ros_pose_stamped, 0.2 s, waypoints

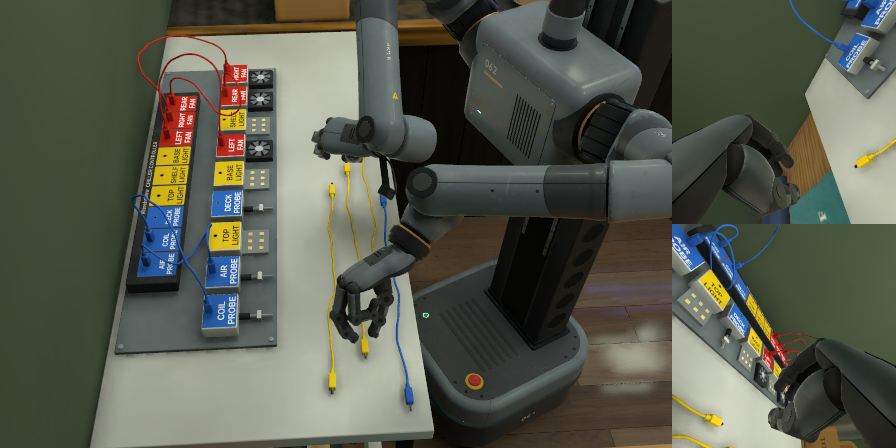R 438 -104 156, -21 -54 -81, 74 -63 23, 19, tips 17 29 123, 25 65 125, 6 64 124, -13 40 66. L 589 267 162, 28 49 -83, -95 24 -19, 19, tips 17 -29 124, 25 -65 125, 6 -64 124, -13 -40 66. Base. Camera 896 770 1040, -31 -60 -74, -89 46 0
right_pose: {position: {x: 0.4377, y: -0.1041, z: 0.1561}, orientation: {x: 0.878, y: 0.369, z: -0.212, w: 0.221}}
right_gripper: {position: 0.0188}
right_thumb: {thumb_x: 0.0166, thumb_y: 0.0290, thumb_z: 0.1234}
right_index: {index_x: 0.0251, index_y: 0.0646, index_z: 0.1246}
right_middle: {middle_x: 0.0056, middle_y: 0.0642, middle_z: 0.1242}
right_ring: {ring_x: -0.0131, ring_y: 0.0404, ring_z: 0.0664}
left_pose: {position: {x: 0.5887, y: 0.2670, z: 0.1621}, orientation: {x: -0.609, y: 0.736, z: 0.101, w: 0.276}}
left_gripper: {position: 0.0189}
left_thumb: {thumb_x: 0.0167, thumb_y: -0.0292, thumb_z: 0.1235}
left_index: {index_x: 0.0251, index_y: -0.0648, index_z: 0.1246}
left_middle: {middle_x: 0.0056, middle_y: -0.0643, middle_z: 0.1244}
left_ring: {ring_x: -0.0131, ring_y: -0.0404, ring_z: 0.0662}
base: {forward: 0.0000, left: 0.0000, turn_left: 0.000}

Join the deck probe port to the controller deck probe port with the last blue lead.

right_pose: {position: {x: 0.3710, y: -0.0806, z: 0.0961}, orientation: {x: 0.827, y: 0.393, z: -0.302, w: 0.266}}
right_gripper: {position: 0.0185}
right_thumb: {thumb_x: 0.0167, thumb_y: 0.0290, thumb_z: 0.1234}
right_index: {index_x: 0.0256, index_y: 0.0649, index_z: 0.1246}
right_middle: {middle_x: 0.0056, middle_y: 0.0642, middle_z: 0.1241}
right_ring: {ring_x: -0.0133, ring_y: 0.0403, ring_z: 0.0657}
left_pose: {position: {x: 0.5401, y: 0.3036, z: 0.1021}, orientation: {x: -0.570, y: 0.722, z: 0.156, w: 0.360}}
left_gripper: {position: 0.0185}
left_thumb: {thumb_x: 0.0169, thumb_y: -0.0295, thumb_z: 0.1229}
left_index: {index_x: 0.0254, index_y: -0.0648, index_z: 0.1246}
left_middle: {middle_x: 0.0056, middle_y: -0.0637, middle_z: 0.1237}
left_ring: {ring_x: -0.0135, ring_y: -0.0402, ring_z: 0.0655}
